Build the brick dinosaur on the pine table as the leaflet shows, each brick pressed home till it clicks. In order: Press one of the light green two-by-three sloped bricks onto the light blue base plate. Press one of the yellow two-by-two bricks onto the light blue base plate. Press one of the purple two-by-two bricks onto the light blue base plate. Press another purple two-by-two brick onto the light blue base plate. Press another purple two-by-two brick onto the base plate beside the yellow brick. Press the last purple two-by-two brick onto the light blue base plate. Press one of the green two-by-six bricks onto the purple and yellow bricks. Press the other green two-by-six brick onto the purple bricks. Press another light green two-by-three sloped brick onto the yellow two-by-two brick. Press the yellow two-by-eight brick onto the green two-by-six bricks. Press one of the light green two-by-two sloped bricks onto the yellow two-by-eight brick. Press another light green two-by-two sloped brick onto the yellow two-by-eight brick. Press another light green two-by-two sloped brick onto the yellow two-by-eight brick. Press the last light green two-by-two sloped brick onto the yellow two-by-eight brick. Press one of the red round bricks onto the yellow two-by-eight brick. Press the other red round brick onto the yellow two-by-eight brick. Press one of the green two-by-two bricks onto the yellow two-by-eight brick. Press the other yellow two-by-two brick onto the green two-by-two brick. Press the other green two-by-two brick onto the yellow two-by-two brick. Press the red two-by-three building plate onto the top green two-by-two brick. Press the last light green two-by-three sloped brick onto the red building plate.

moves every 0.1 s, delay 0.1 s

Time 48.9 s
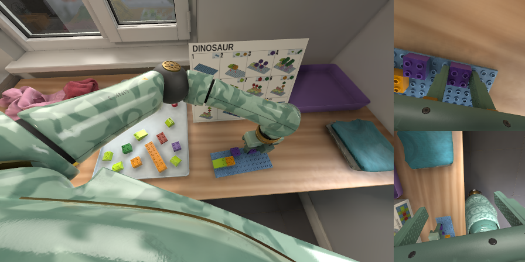C562 R636541268500600500526500403110e629516202 L549625297500600500598500518035e480554310

hold
L500492500
L498483500
L488475500
L476471500500499500509
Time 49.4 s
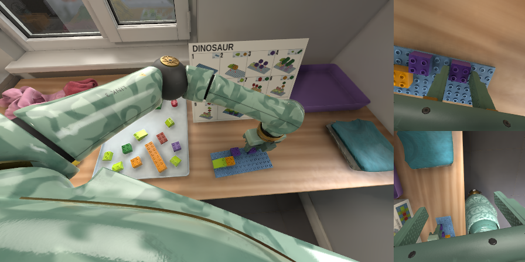C562 R636541268500600500526500403110e629516202 L546617297500600500598500518039e478550313

L463478501500498500500
L452488502499497501500
L446496502499497501500
L446501502500496501500
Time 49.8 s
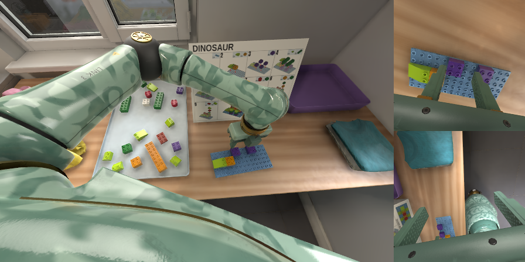C562 R636541268500600500526500403110e629516202 L526612297501600500598499522044e462544321

L446502502500494501500
L445502502499493501500
L445502502499493500500
L446502502500494501500
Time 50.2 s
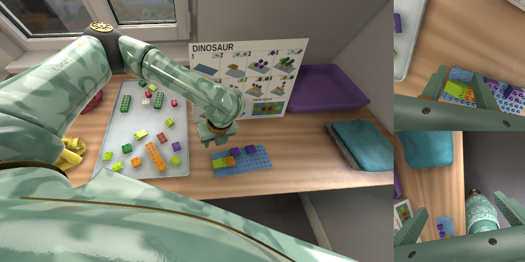C562 R636541268500600500526500403110e629516202 L505613298501600500595499530044e440542325

L446502501500494501500
L447503501499494501500
L452506501499495501500
L460508501500497501500
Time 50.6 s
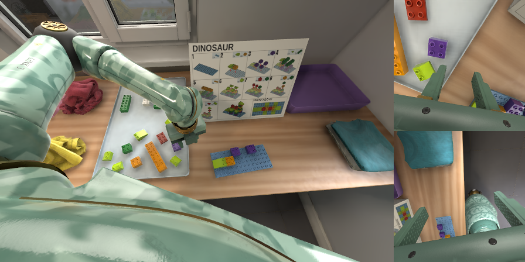C562 R636541268500600500526500403110e629516202 L481615299500600500592500539044e417542322

L473509501500498500500
L485509500
L494506500500499501500
L498502500
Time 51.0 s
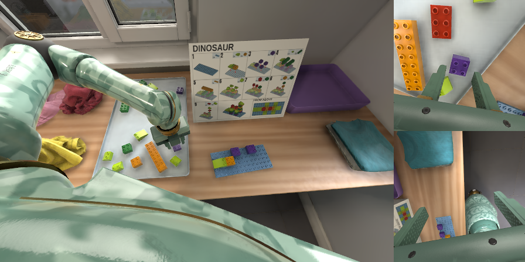C562 R636541268500600500526500403110e629516202 L475618299500600500591500540044e408544319

hold
hold
L500503500500501500500
L500507501500502500500
L500510501
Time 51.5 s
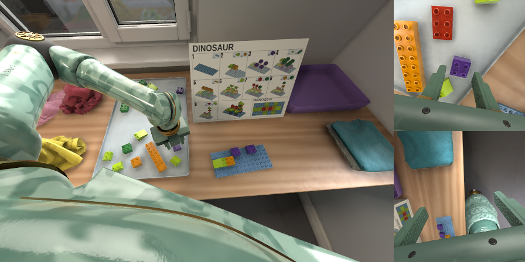C562 R636541268500600500526500403110e629516202 L475619299500600500592500539044e408545319

L500511500500501500500
L500509500
L500506500
hold
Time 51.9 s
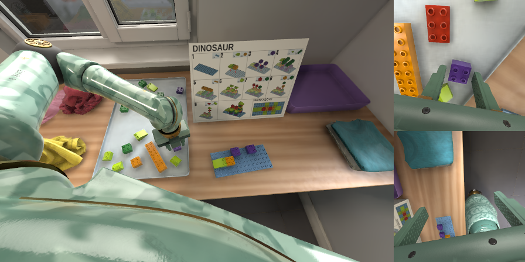C562 R636541268500600500526500403110e629516202 L475623299500600500592500538044e409548319

hold
L499500499500500500460
L499500500500500500460
L500500500500500500464
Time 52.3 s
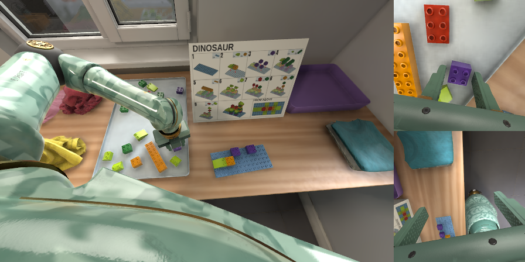C562 R636541268500600500526500403110e629516202 L475624299500600500592500538031e409548319

hold
hold
hold
L500492499
L501483499
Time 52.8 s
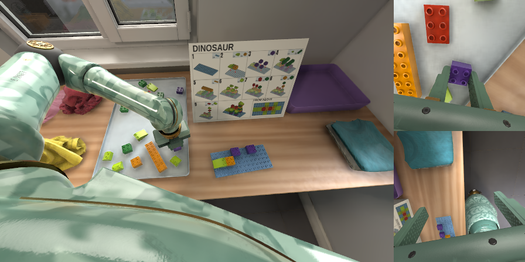C562 R636541268500600500526500403110e629516202 L475622299500600500592500538031e409547319

L511474496
L523470491500501500500
L536478486500502500500
L546490483500503500500
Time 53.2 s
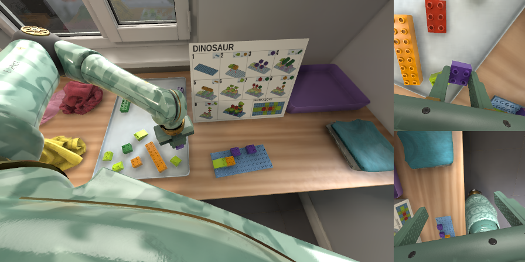C562 R636541268500600500526500403110e629516202 L482612297500600500593500537031e420540323

L550497481500504500500
L551500481500506500500
L551500481500507499500
L551501481500507499500e555508492
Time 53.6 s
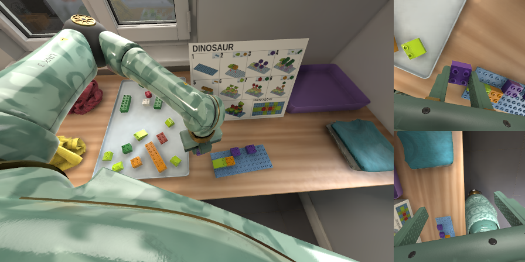C562 R636541268500600500526500403110e629516202 L504611289499600500595501531031e448540325

L551502481500506499500e553509487
L550502481500506499500e550508484
L546504483500505499500
L538507486500504499500
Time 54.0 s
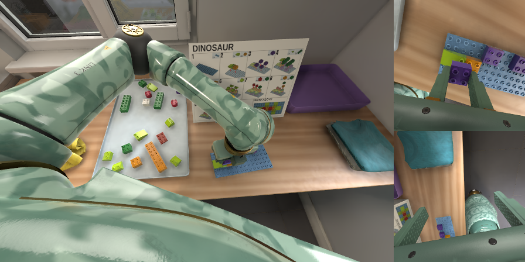C562 R636541268500600500526500403110e629516202 L526612281499600500598501522031e470543318

L526509491500503499500
L514509496500502499500
L506506499
hold
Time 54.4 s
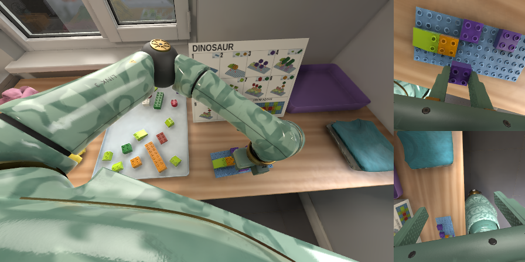C562 R636541268500600500526500403110e629516202 L536615278499600500598501518031e476546314

hold
hold
L500506499
L501512500
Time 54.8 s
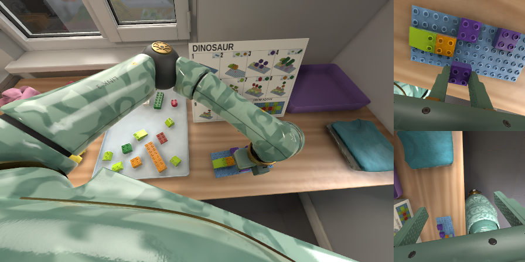C562 R636541268500600500526500403110e629516202 L537617278499600500598501518031e477547314

L500512500
L499509501500500499500
L499506501
L499505500
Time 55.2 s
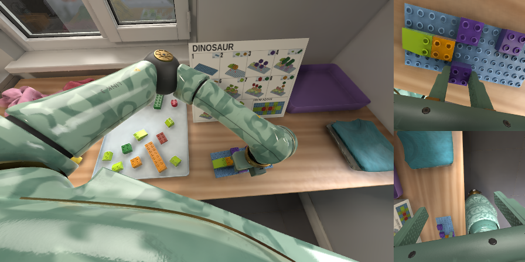C562 R636541268500600500526500403110e629516202 L537621278500600500598500518031e476551314

L499504500
L499504500
L500506500
L500509500
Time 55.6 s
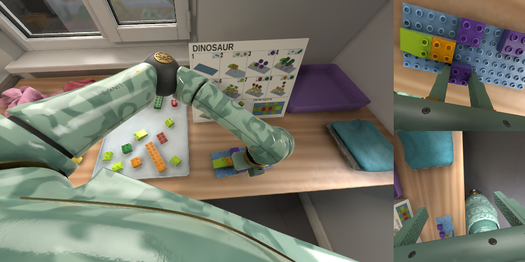C562 R636541268500600500526500403110e629516203 L537623278500600500598500518031e476552314

L500511500
L499514500
hold
hold
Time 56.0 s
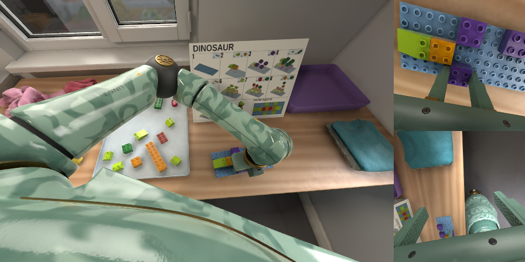C561 R636541268500600500526500403110e629516203 L537624278500600500598500518031e476553314

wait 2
L500505500
L499502500500500500510
L499501500500500500504
hold
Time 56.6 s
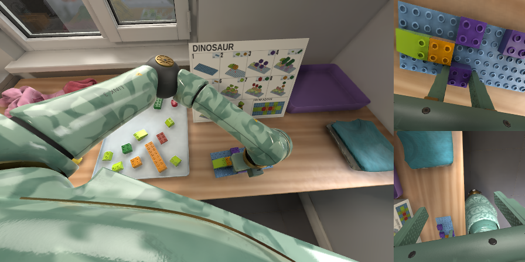C562 R636541268500600500526500403110e629516202 L536624278500600500598500518040e476552313

hold
hold
hold
L500500499
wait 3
L500491500
